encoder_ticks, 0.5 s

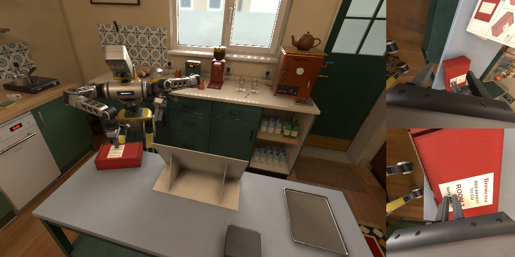R joints 105 9 -105 71 -73 82 -31, 507 -14 110, 3 0 -100, 100 0 3, 10. L joints 134 67 -112 120 -77 72 -54, 429 228 231, 42 -24 -88, 85 -23 47, 80. Torso joints 338. Base. Camera 1427 287 800, -83 13 -54, 14 99 3
3246,2153,853,2861,1217,2984,1698,10,3576,2807,779,3408,1175,2868,1428,80,338,0,0,2048

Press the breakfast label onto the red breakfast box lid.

3306,2304,888,3014,1207,2980,1650,50,3577,2807,779,3408,1176,2868,1428,80,338,0,0,2048
